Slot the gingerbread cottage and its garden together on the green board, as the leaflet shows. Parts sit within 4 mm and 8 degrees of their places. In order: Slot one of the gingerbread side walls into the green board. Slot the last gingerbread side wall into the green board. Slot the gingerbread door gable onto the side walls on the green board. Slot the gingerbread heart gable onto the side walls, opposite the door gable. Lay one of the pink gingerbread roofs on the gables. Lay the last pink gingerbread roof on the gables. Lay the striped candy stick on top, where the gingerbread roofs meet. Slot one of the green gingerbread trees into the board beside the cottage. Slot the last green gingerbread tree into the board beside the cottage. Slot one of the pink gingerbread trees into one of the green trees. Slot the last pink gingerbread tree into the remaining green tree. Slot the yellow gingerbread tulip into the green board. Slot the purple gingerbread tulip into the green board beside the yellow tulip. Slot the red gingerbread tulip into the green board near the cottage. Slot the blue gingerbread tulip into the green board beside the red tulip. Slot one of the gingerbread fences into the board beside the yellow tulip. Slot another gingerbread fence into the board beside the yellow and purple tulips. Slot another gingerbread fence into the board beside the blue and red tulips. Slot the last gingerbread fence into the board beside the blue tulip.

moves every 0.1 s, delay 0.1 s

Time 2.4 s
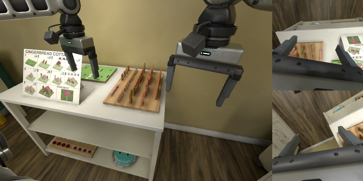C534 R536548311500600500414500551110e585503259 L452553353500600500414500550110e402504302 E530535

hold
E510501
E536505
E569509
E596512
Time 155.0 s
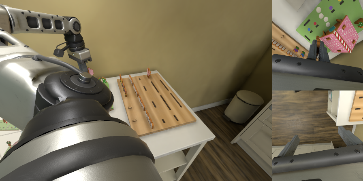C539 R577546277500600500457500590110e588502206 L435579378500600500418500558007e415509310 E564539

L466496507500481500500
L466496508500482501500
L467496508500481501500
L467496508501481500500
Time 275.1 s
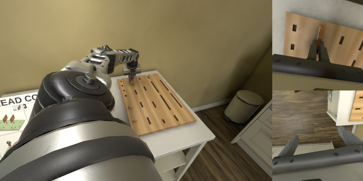C539 R577546277500600500457500590110e588502207 L492622429493597525596500527007e470548352 E564539

L496467495
L493463491499499499500
L493474491499493498500
L495489493498486498500
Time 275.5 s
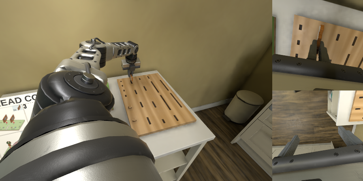C539 R577546277500600500457500590110e588502207 L490608427493597525596499530007e460540351 E564539

L497497495498482497500
L497498495498481497500
L495498494498481497500
L495499494498482497500
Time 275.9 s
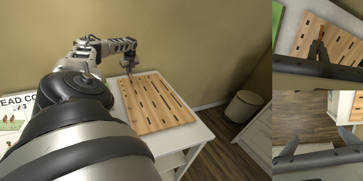C539 R577546277500600500457500590110e588502207 L488606424491598520584496554007e460540351 E564539

L494500492498482497500
L494500491498482497500
L494500491499482497500
L494500491498481497500
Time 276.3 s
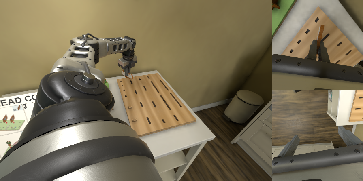C539 R577546277500600500457500590110e588502207 L486606421491599515566495575007e457538350 E564539

L494500490498481497500
L494500490498482497500
L493501491498482498500
L493501491498482497500
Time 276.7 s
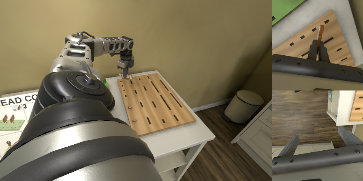C539 R577546277500600500457500590110e588502207 L483606417492599510541494591007e454537349 E564539

L494501490498482497500
L494500490498482497500
L494500490498482497500
L494500491498482497500
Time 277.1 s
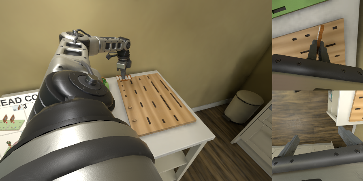C539 R577546277500600500457500590110e588502207 L480607413495600505514496599007e450534348 E564539

L494501491498482497500
L494500491498481497500
L494500491498481497500
L494500490498482498500e489495495
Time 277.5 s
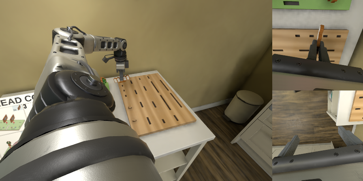C539 R577546277500600500457500590110e588502207 L477607409498600501485499599007e446531346 E564539

L494500490498482499500e491497496
L494500491497482500500
L493501491497482502500
L492501491497482502500
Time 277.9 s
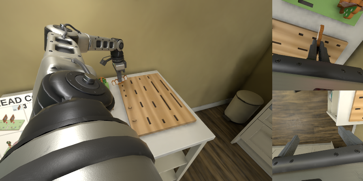C539 R577546277500600500457500590110e588502207 L475607404499600497459502591007e443530345 E564539

L493500490497482502500
L493500490497482502500
L493500490497482502500
L493500491497481501500
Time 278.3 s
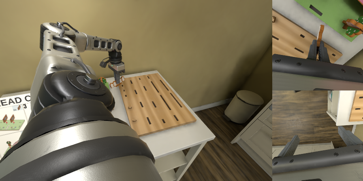C539 R577546277500600500457500590110e588502207 L471607400497600493435504576007e441528344 E564539

L494500491497481501500
L494500491496482502500
L494500490496482502500
L493501490497482502500
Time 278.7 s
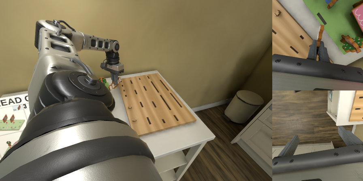C539 R577546277500600500457500590110e588502207 L469607396498599487416506554007e440526343 E564539

L493500490497482501500
L494500491497482501500
L494500491497482502500
L494501490497482502500
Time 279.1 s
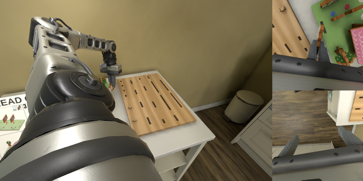C539 R577546277500600500457500590110e588502207 L466607392500598482404505528007e438524341 E564539

L494500491497482501500
L495500492497482501500e494500496
L496501493497482502500
L497501494497482502500
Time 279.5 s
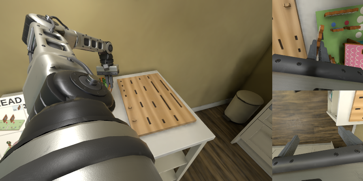C539 R577546277500600500457500590110e588502207 L463608388503598478400504500007e436524340 E564539

L497501495497482502500
L497503495497483501500
L495512493498489501500
L494520492499495500500
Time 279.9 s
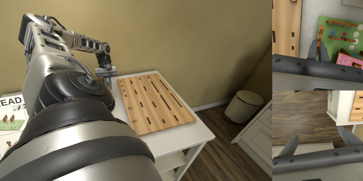C539 R577546277500600500457500590110e588502207 L462609386507597475403501474007e435523339 E564539

L496521494
L499516498
L500509500
L500504500
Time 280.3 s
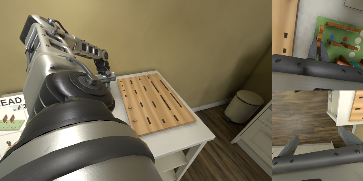C539 R577546277500600500457500590110e588502207 L460617383508596475404501472007e437525340 E564539

L500502500
hold
hold
hold
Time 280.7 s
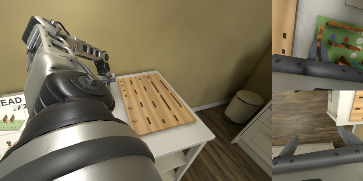C539 R577546277500600500457500590110e588502207 L460618383508596475404501472007e437525340 E564539

L500500501
hold
L499501501
hold
L500501500
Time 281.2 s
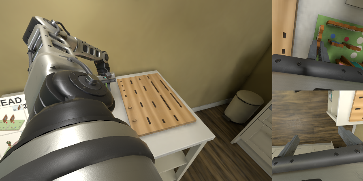C539 R577546277500600500457500590110e588502207 L460618384508596475404501472007e437525341 E564539

L500503500
L500504500500499501500
L500505500
L500505500500500500500
